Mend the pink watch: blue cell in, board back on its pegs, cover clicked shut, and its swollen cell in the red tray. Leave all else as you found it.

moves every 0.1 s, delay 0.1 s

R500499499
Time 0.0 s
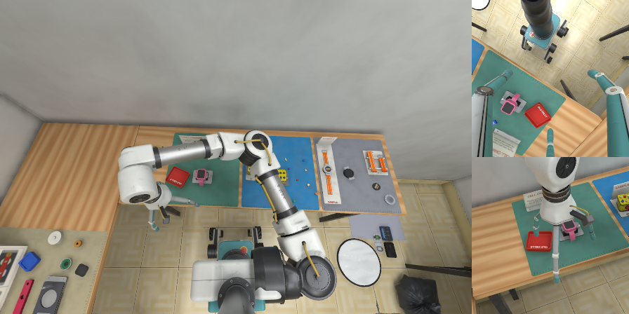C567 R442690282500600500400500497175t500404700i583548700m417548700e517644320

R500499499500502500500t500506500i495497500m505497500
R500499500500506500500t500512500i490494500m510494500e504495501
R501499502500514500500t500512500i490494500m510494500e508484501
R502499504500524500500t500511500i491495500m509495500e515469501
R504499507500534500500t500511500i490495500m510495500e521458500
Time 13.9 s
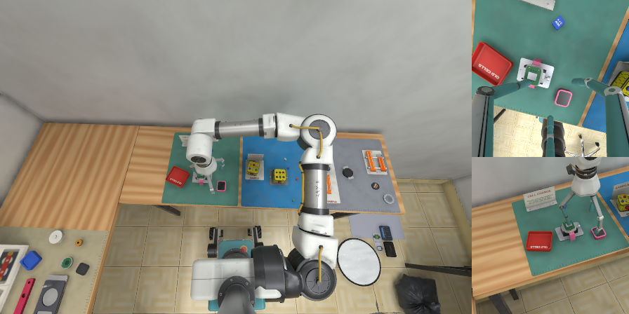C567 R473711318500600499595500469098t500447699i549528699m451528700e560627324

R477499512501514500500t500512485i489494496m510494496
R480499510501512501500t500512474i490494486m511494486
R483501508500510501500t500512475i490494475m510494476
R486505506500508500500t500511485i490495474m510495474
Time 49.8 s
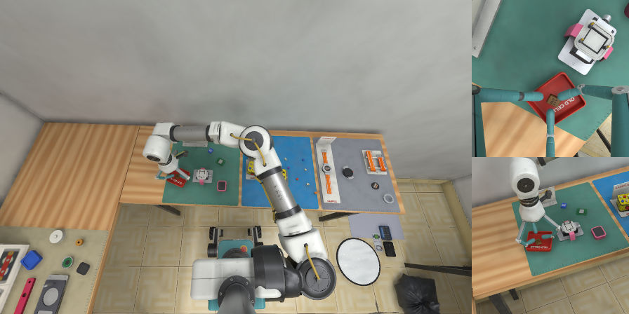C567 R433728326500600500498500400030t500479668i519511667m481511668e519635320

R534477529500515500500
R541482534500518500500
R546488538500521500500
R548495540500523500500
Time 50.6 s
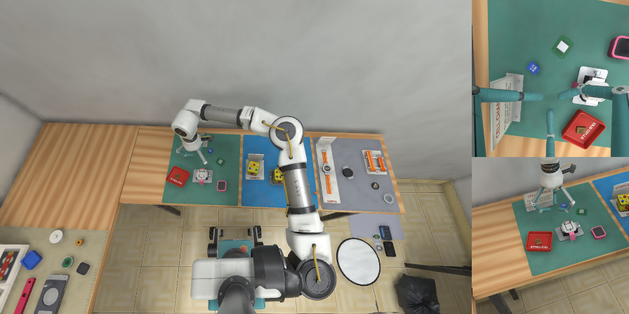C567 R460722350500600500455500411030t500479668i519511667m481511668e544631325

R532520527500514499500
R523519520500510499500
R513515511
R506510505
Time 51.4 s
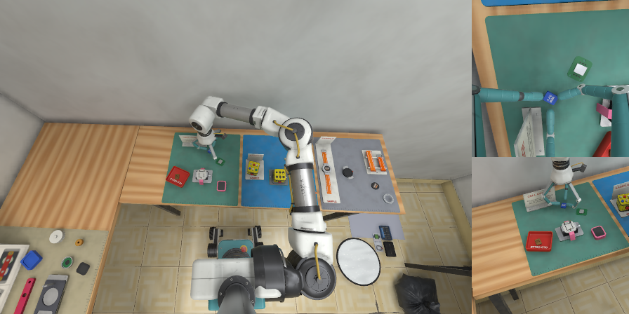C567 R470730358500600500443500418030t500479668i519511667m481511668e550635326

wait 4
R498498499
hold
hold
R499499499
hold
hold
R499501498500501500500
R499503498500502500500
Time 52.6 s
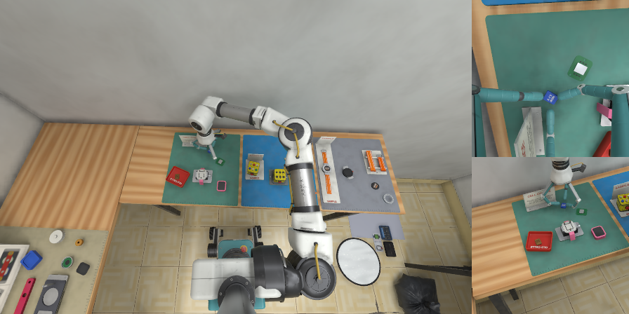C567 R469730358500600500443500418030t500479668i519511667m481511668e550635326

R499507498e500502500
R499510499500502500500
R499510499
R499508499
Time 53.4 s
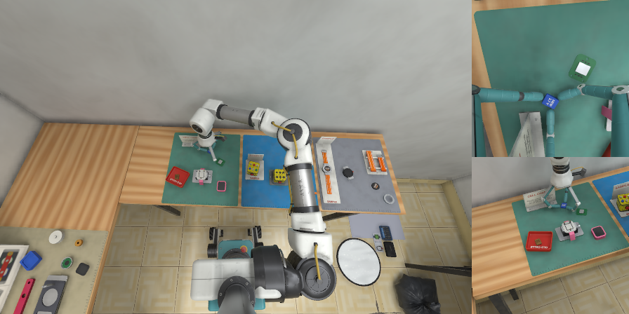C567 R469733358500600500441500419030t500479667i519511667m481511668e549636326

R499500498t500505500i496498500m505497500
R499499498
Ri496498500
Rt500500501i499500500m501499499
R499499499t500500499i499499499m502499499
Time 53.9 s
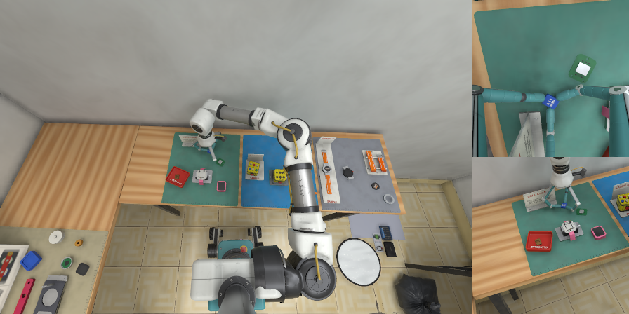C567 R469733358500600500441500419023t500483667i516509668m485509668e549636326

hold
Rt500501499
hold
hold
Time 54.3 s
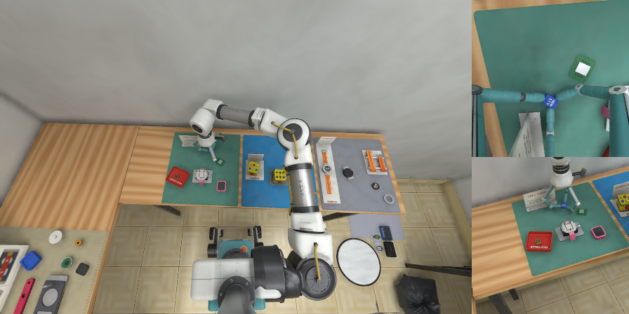C567 R469733358500600500441500419023t500482667i516509668m485508668e549636326

R499497499
R499496499i498500499
R499494499
R499491497
R498486492500497500500
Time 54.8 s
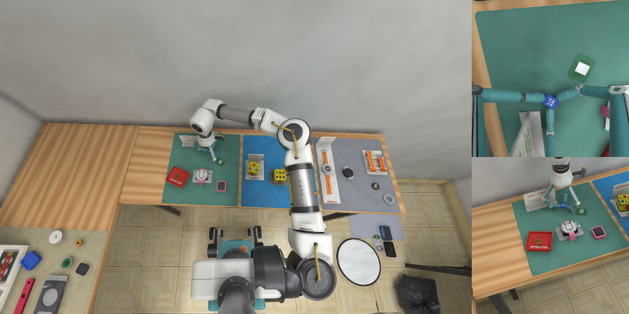C567 R469733358500600500441500419023t500482667i516509667m485508668e549636326

R496480485500493500500
R494475474500487500500
R491473463500482500500
R489474452500477500500
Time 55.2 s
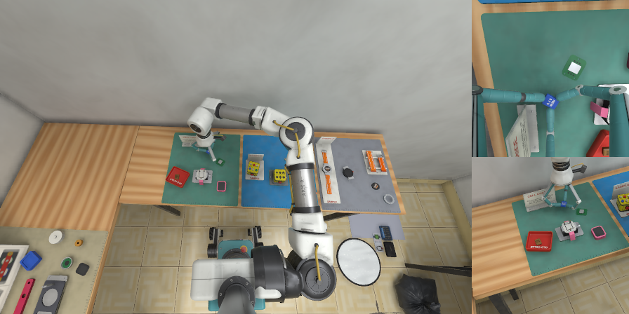C567 R468727354500600500446500416023t500482667i516509667m485508668e550632325

R487479445500473500500
R486486442500472500500
R486492445500473500500
R488498453500477499500
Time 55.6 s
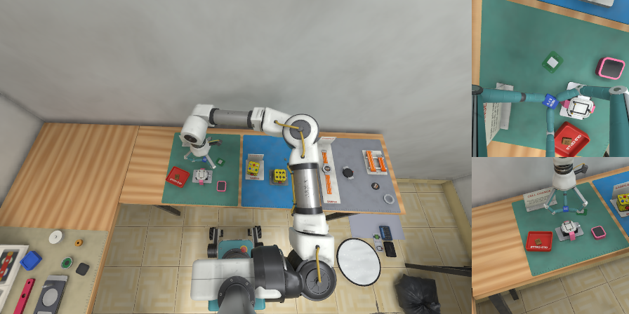C567 R464720336500600500474500403023t500482667i516509667m485508668e550626324

R491501463500482499500
R494504475499488500500
R496505485499493500500
hold
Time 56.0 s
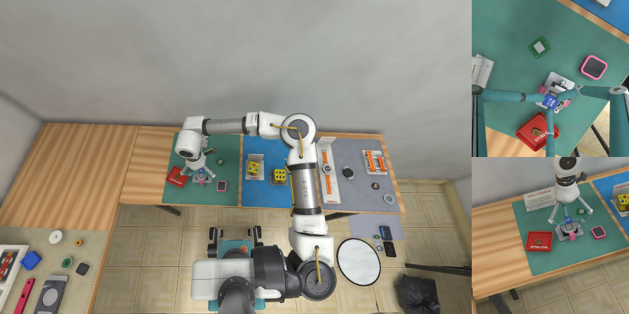C567 R462721325500600500493500400023t500482667i516509667m485508668e548626324

hold
Ri499499499
hold
hold
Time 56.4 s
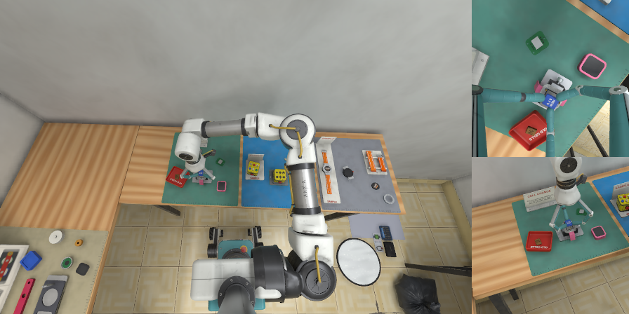C567 R462722324500600500495500400023t500482667i516509667m485508668e548626324

R499501499
R500503499m502499498
R500507499
R500509499
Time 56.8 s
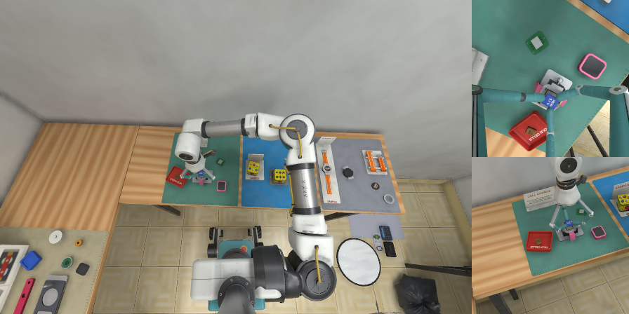C567 R462722324500600500495500400023t500482667i516509667m485508668e548627324

R499509499
R499507499m501500500
R499504499
hold
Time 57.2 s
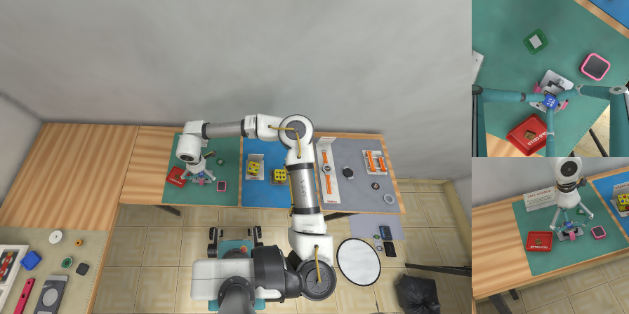C567 R462725324500600500495500400023t500482667i516509667m485508667e547628324

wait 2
Ri499500500
Rt500499500i501500500m499500500
R500497499t500498500i501501500m499501500
R499494499
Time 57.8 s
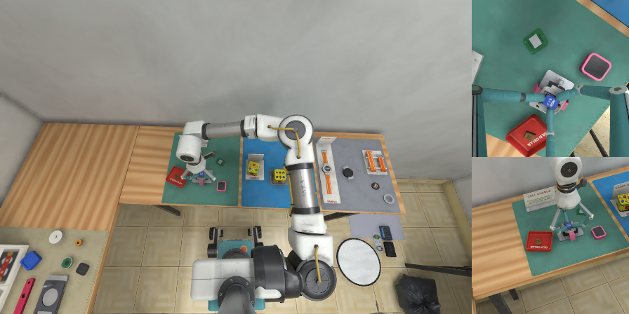C567 R462725324500600500495500400024t500482667i517509667m485509667e547628324

R499491499
R499489499
R499491499m499501500
R499493499
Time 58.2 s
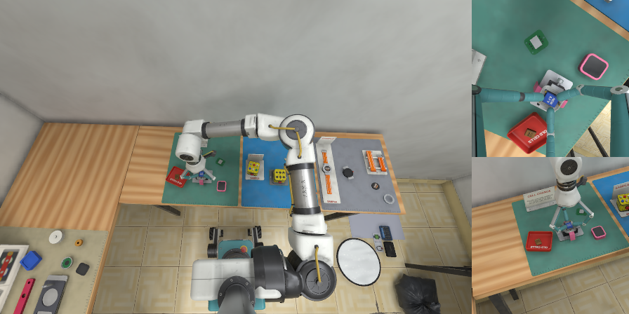C567 R462723324500600500495500400026t500480667i517510667m484510667e548627324

R499496499i500500501
Rt500500501
Rm499500501
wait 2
R499500497t500503500i497499500m502498500
R499502496t500509500i492496500m507496500e500497499
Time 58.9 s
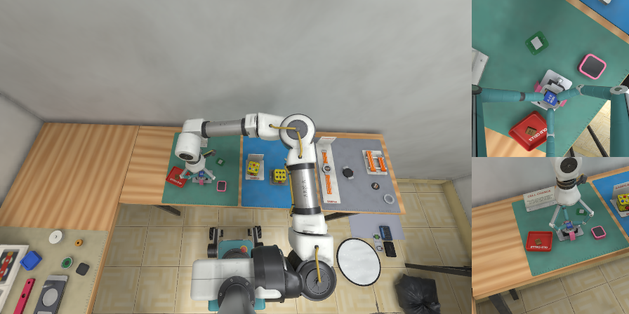C567 R462722324500600500495500400027t500480668i517510668m483510668e548627324

R499503495t500502499i497499499m503498499e499497499
R499503494t500509495i489494494m511494494e498500500
R499504495t500504500i497498500m503498500
R499506497i497498502m503498502
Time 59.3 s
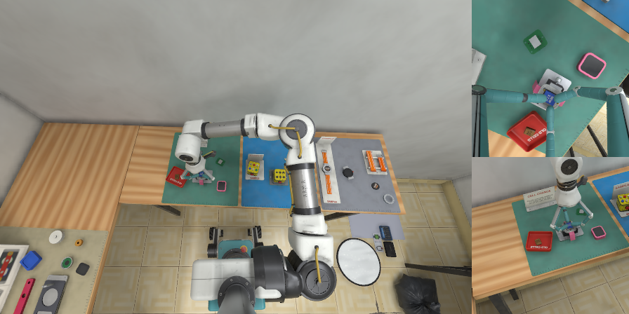C567 R462723323500600500495500400013t500487666i510506666m489506666e547626324

R499507499t500501501i498499501m502499501
R499508499t500509494i488493493m512493493
R499509499t500505497i493496496m508496496
R499509499t500501501i498499500m503499500
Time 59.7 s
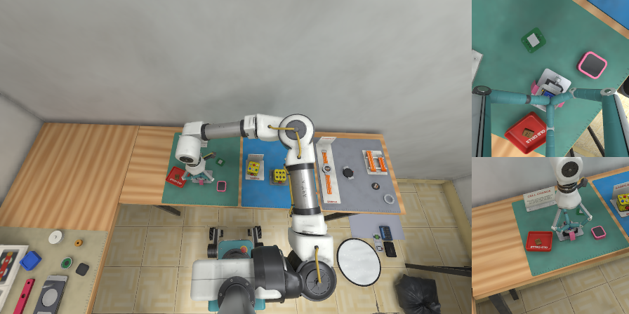C567 R461724322500600500495500400000t500494664i505503665m494502665e547626324

R499509500t500499502i499500501m502501501
R500509501m501501501
R500509503t500498502m501501501
R500508504i500500502
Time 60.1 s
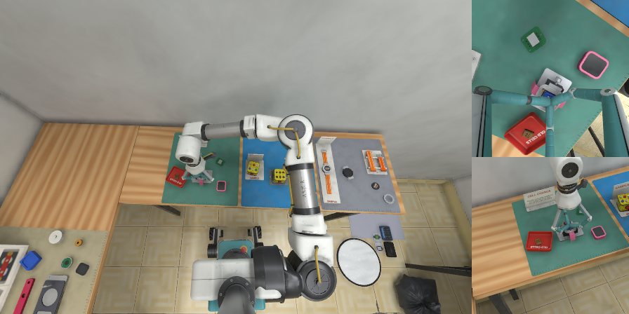C566 R461725323500600500495500400000t500495664i505503664m494502664e546627324

R500508504t500498502i499499501
Rt500499502i498498501m502499501
R500505502m503498501
R500502501i497497500m503498500
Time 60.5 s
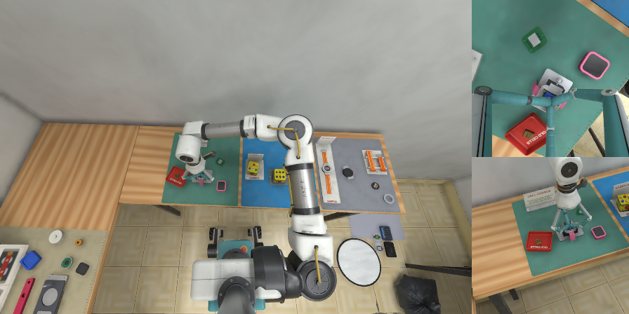C566 R461725324500600500495500400000t500495663i505504664m494503664e546627325

R500499500
R500497499i498497500
Ri499498500m502499500
Rt500499501i499499500m501500500
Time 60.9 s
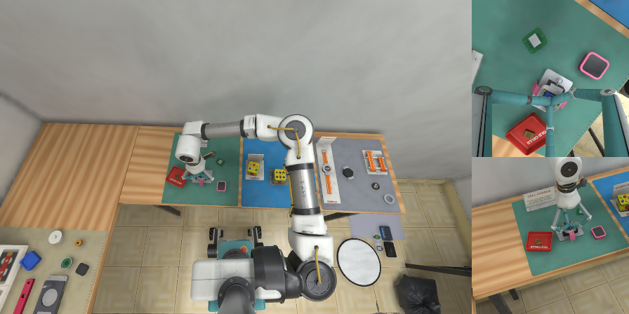C567 R461724323500600500495500400000t500494665i505503666m494503665e547627324

Rt500497503i502501502m498502502
hold
Rt500498502
hold
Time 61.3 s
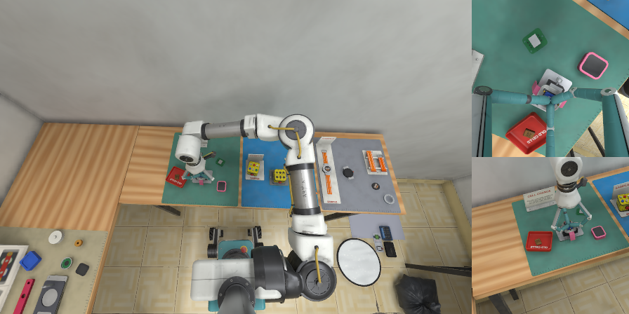C567 R462724323500600500495500400004t500492667i507504667m493504667e547627324

R499498500t500492501i505503500m495503500
R499494501t500485501i510506500m490506500
R499490501t500484501
R499488500t500493500i505503500m495503500
R500488499t500501500
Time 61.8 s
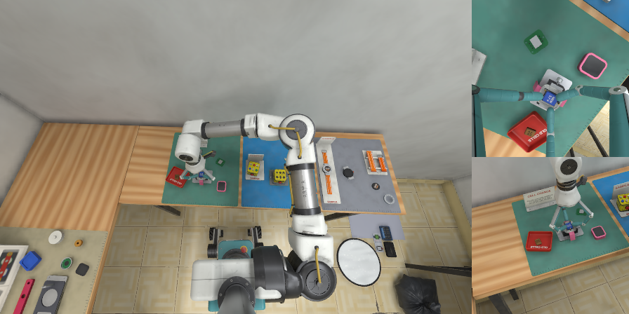C567 R462722323500600500495500400028t500476668i516510667m483510667e547626323

R499491499t500504500
R499494499
hold
R499498499
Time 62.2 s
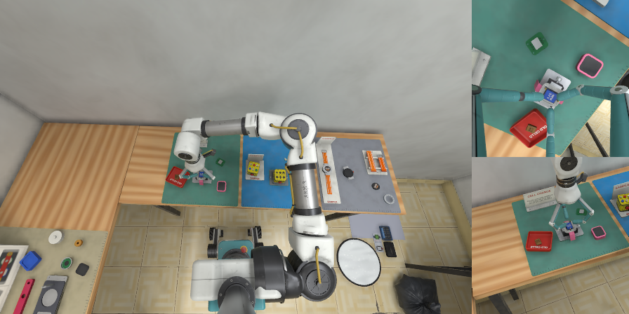C567 R462719323500600500495500400027t500480668i517510668m483510668e548624323

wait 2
R499498499
R499496499501499500500
R501496501501497500500
R503497502500494500500
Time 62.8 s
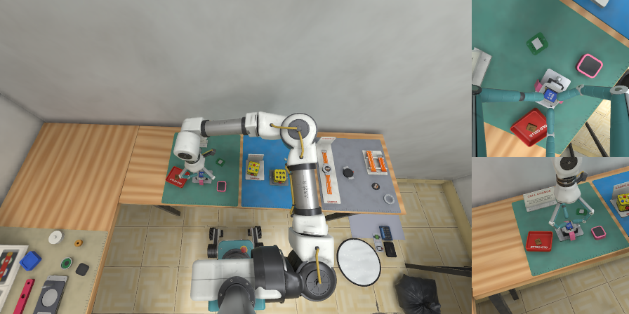C567 R462719323500600500496500400027t500480668i517510668m483510668e548624323

R508498507500486500500
R514499512500478500500
R521500518500468500500
R528501523500460500500
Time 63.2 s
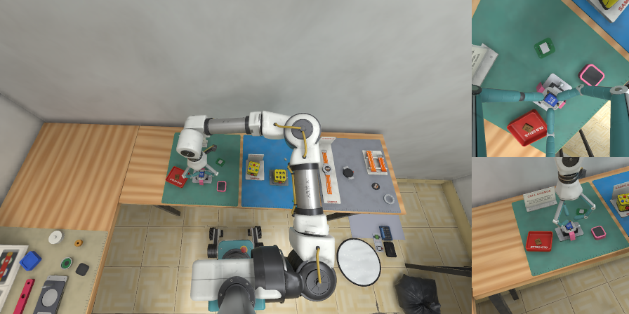C567 R465718326500600500512500401027t500480668i517510668m483510668e551625323

R531504526500455500500
R533508528501453500500
R532514527501453499500e529516501
R530519525501456499500
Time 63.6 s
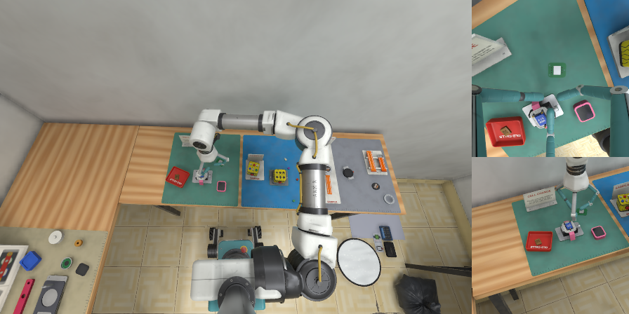C567 R474720335499600500557500418027t500480668i517510668m483510668e560630324

R524522520500463499500
R517522515500471500500
R510517509500482500500
R505511504501490500500
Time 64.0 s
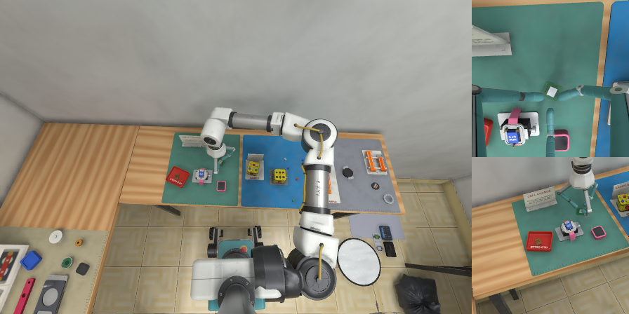C567 R482728342500600500585500448027t500480668i517510668m483510668e568636325

R502506501
hold
hold
hold
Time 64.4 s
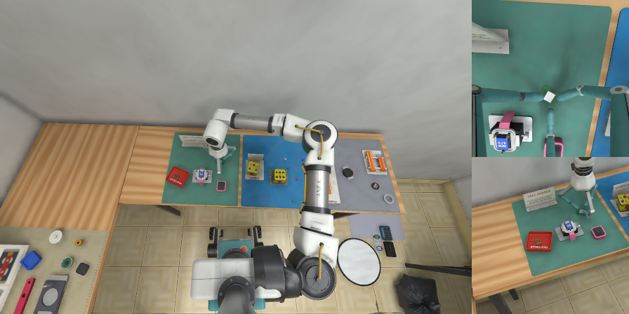C567 R483730343500600501587501451027t500480668i517510668m483510668e568637325

hold
R499501499
R499503499
R499506499
R499508499
R499508499
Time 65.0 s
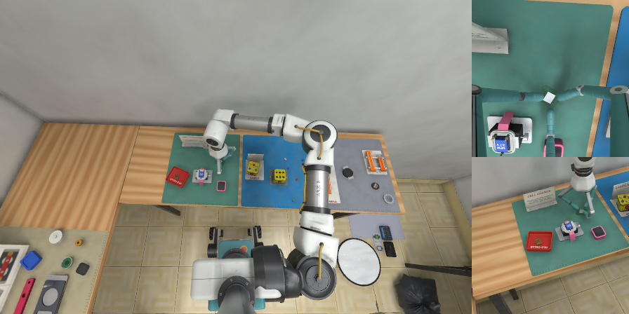C567 R483731343500600501587501451027t500480668i517510668m483510668e568638325

R499507499
hold
hold
hold
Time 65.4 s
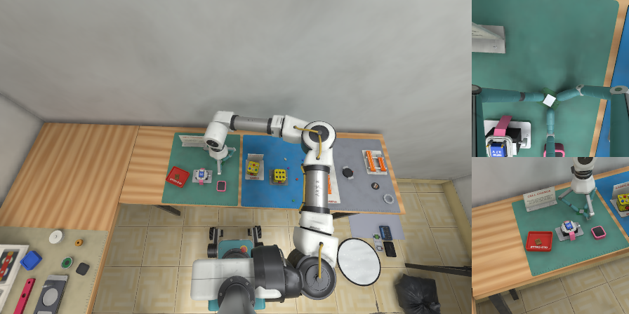C567 R483733343500600501587501451027t500480667i517510668m483510668e568639325

Rt500503500i498499500m502498500
R500499499t500505500i496497500m504497500
Ri496497500
Rt500504500i496497500m504498500
Rt500500501i499500500m501500500
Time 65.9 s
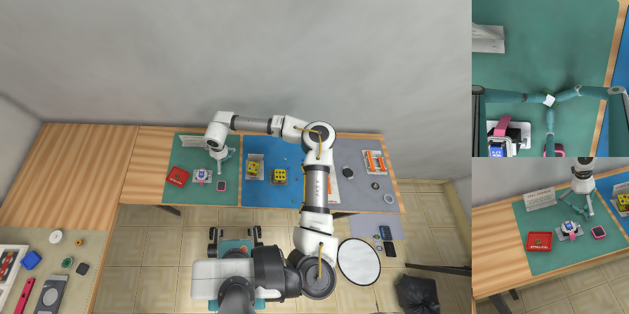C567 R483733343500600501587501451019t500485667i514508668m486508668e568639325

Rt500502499i496499498m504499498
Rt500504497i495497496m506498496
Ri495497497m505497497
Rt500502499
hold
R499499499
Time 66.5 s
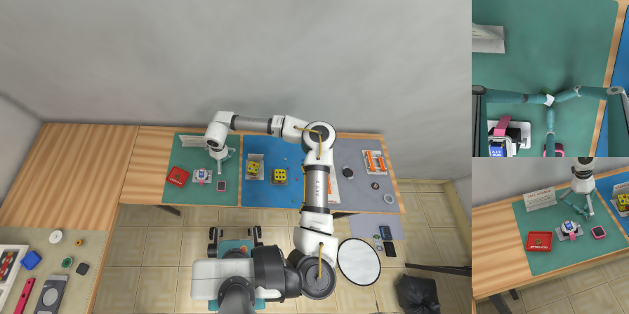C567 R483733343500600501587501451016t500486666i513507667m487507667e568639325

R499497499t500501500i497499499m503499499
R499495499
R499493499
R499488498500501499500
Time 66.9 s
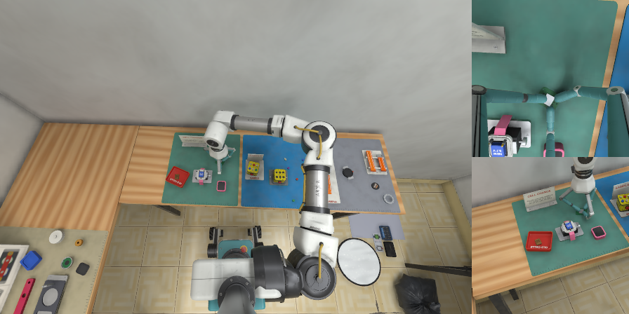C567 R483732343500600501587501451016t500486667i513508667m487508667e568639325

R498483497500503499500
R494476495500508500500t500502499i497498499m503498499
R489472490500515500500
R483472484500524500500
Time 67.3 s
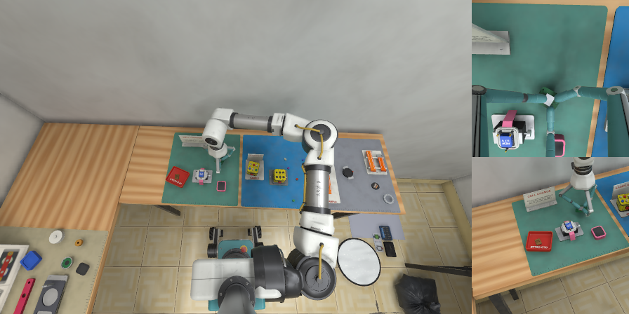C567 R482727342500600501585500447016t500486667i513507667m487508667e568637325

R476476478500533500500i497498498m503498498e480482499
R470482473500541500500e474482499
R466490470499545500500t500503498m503497498e470484499
R465494469499547500500i496498498
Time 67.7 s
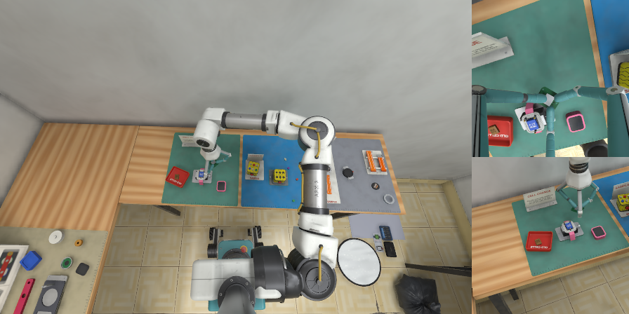C567 R475720335500600501560500420016t500486667i513507667m487507667e563630324

R466498469500547500500
R470499472500543500500
R475501477500536500500
R483502484500526500500
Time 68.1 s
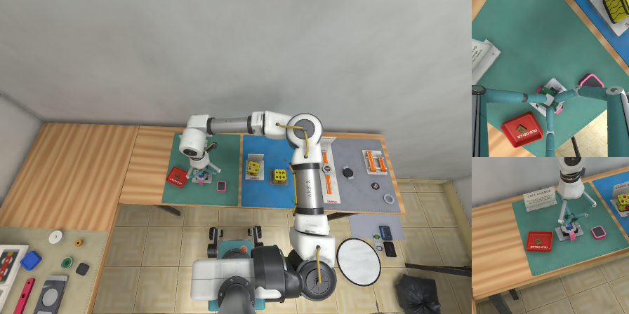C567 R465719326500600500515500401016t500486667i513507667m487507667e552626324

R489503490500517500500
R494503494
hold
hold
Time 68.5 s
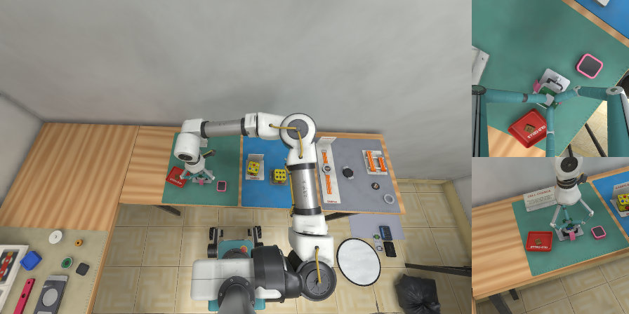C567 R462720323500600500496500400016t500486667i513507667m487507667e548625323

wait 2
R500500499500499500500
R500502498500498500500
R500503498
R499503499500498500500i497497498
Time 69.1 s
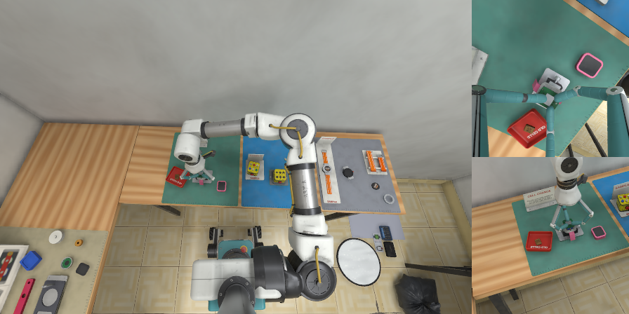C567 R462721323500600500496500400016t500486667i513507667m487507667e548625323

R499503499
R499503499
R499504499
R499504499
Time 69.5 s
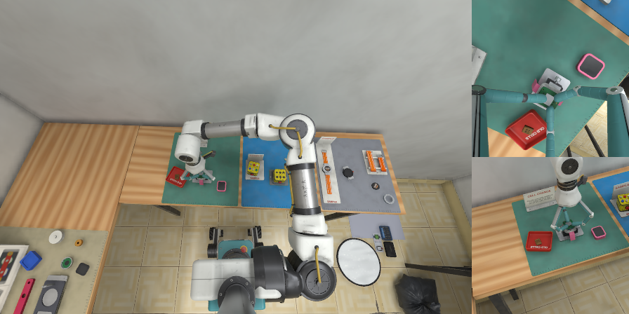C567 R462722323500600500498500400016t500486667i513507667m487507667e548626323

hold
hold
Rt500503499i498500499m504497498
hold
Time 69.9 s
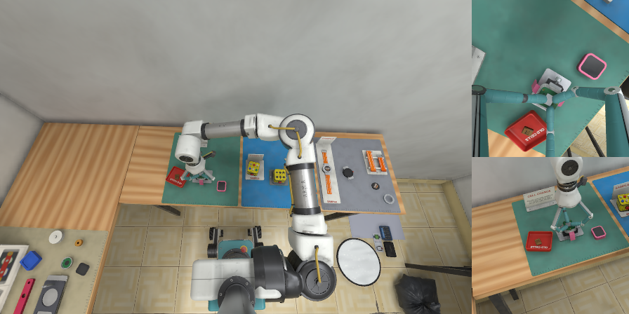C567 R462723323500600500498500400013t500487666i509505665m487507667e547626324

hold
R499503498499500497500t500502500m502498499
R499506498498500495500t500499500i501500500m500499500
R499508498496500492500i502500500m499500500
R499510499495500491500t500498500i503501500m498501500
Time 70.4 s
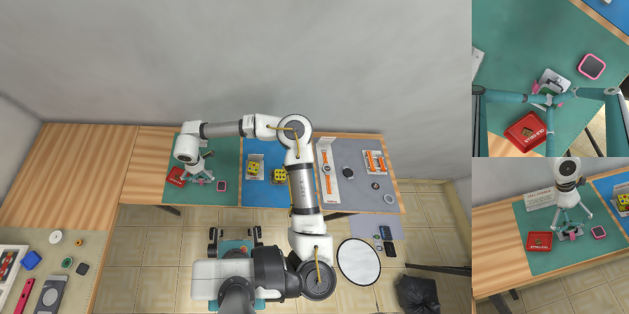C567 R461723323503600499498499400013t500486665i509505665m487507666e546627324

R499510499495500492500t500497501i503501500m497502501
R499509499496500496500t500496502i502501500
R500508498497500504500t500495504i503501501m496502503
R500507499499500511500t500494505i503502502
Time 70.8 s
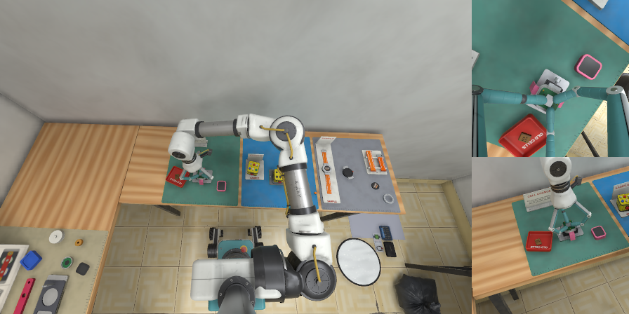C566 R462724323508599494497494400015t500486662i511505663m487508665e542629324

R501507499500500516500t500493506i503502503m495502504
R501507499501500516500
R501507498502500513500t500493505i504502504m495502503
R501508498503500507500t500493506i504503505m497502503
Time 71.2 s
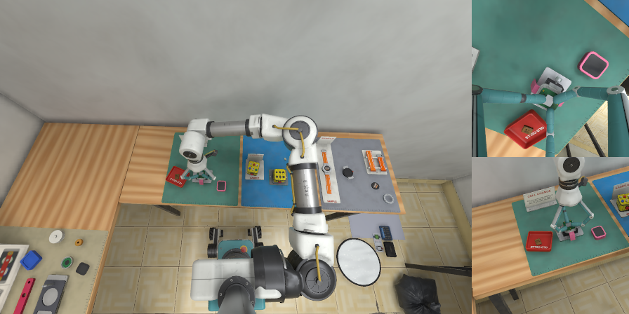C566 R461724323493600495498495400018t500485664i511506662m484509667e551630325

R500508498505501501500i505503506
R500508499507501496500t500493506
R500508499509501493500i505504506
R500508499509500492500t500493505i505504507m500501501
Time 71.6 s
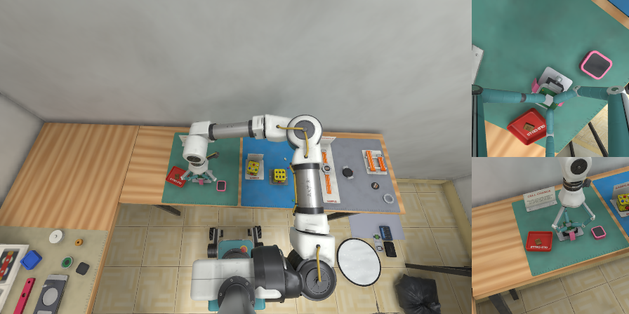C566 R460724323491600501498501400021t500483665i512505663m482509668e553629325

R500508499506500492500i505504507
R500507499502500494500t500494504
R500505500496500496500t500495503i505505507m500501502
R500503501493500498500m501501502
